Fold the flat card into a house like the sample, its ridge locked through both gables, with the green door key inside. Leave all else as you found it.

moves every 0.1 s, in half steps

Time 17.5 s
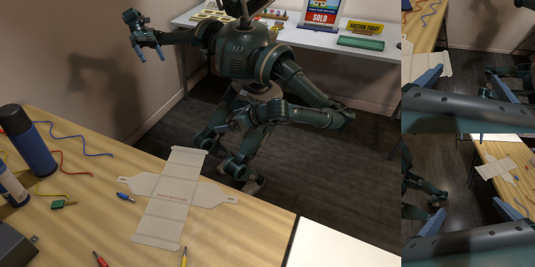C542 R448630514545566440445467423110e434641604 L520649431435557551562502578110e620647429

hold
R500496500 L500496500
R500484500e500484500 L500486500e500484500
R500470500e500468500 L500470500e500470500
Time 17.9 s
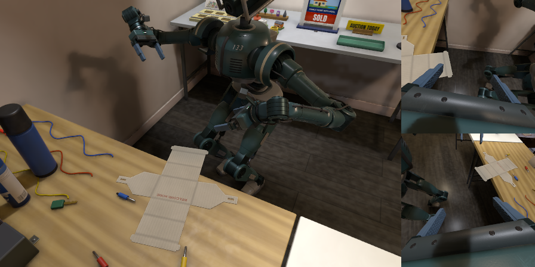C542 R448627514545566440445467423110e434640604 L520646431435557551562502578110e620646429

R500458500e499460498 L500458500e500460500
R500450500e498456495 L500450500e499452498
R500450500e498456496 L500450500e499452498
R500458500e500458500 L500456500e500458500
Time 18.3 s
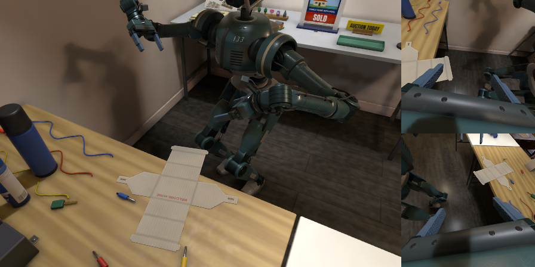C542 R448617514545566440445467423110e434630603 L520636431435557551562502578110e620636429

R500460500e501458502 L500460500e500458500
R500460500e501458502 L500460500e500460500
R500460500e500460500 L500460500e500460500
R500460500e500460500 L500460500e500460500
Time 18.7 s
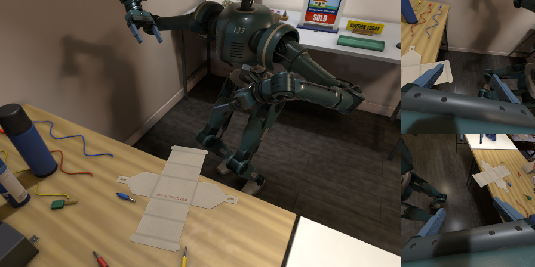C542 R448607514545566440445467423110e434621603 L520627431435557551562502578110e620627429

R500460500e500460500 L500460500e500460500
R500462500e501462502 L500462500e500462500
R500468500e502464504 L500468500e501466502
R500480500e503472507 L500480500e502476504
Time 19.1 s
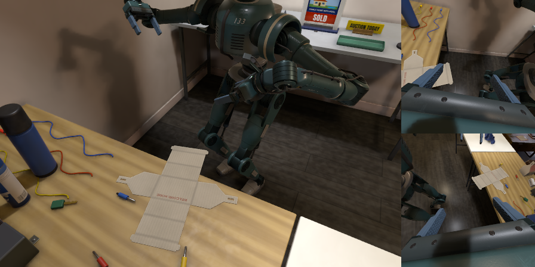C542 R448600514545566440445467423110e434612604 L520619431435557551562502578110e620618429

hold
hold
hold
hold
hold
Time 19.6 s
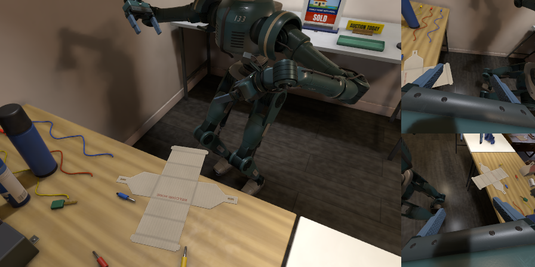C542 R448600514545566440445467423110e434611604 L520619431435557551562502578110e620617429

B501500501
B503500506
B507500516
B512499526
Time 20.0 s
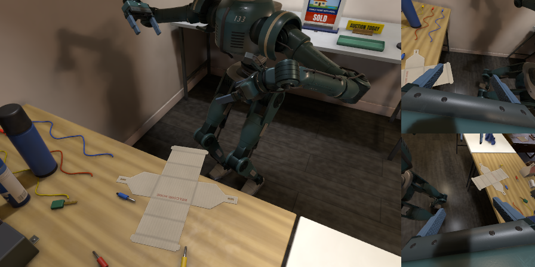C542 R448599511546566441447467422110e432611601 L521619430434557549561502580110e621617430

B517499535
B522500544
B525500552
B528500559
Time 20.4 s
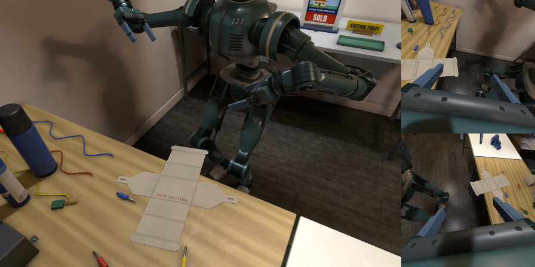C542 R446599492553566447457467416110e418611579 L530619421428557540550502587110e629617434

B531500565
B534500570
B536500574
B537500577
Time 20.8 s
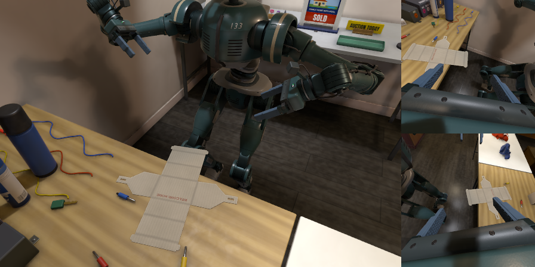C542 R448599461563566460476467408110e403611539 L545619409421557524530502595110e639617443

B537500578
B537501578
B537501578
B536500576
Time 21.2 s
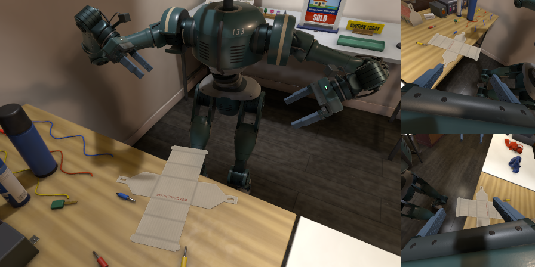C542 R460599427571566477499467405110e397611492 L566619400418557504506502600110e649617456

B534500571
B532500566
B529500561
B526500555
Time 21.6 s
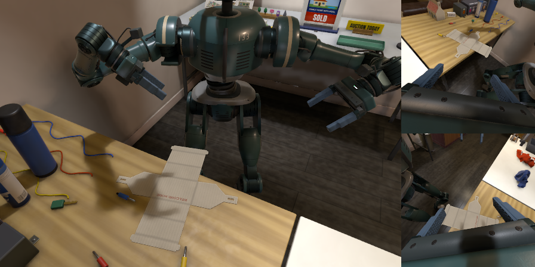C542 R476600400574566492519467407110e400611452 L585619397419557487485502599110e655617468

B522500547
B518499538
B514499529
B510499519
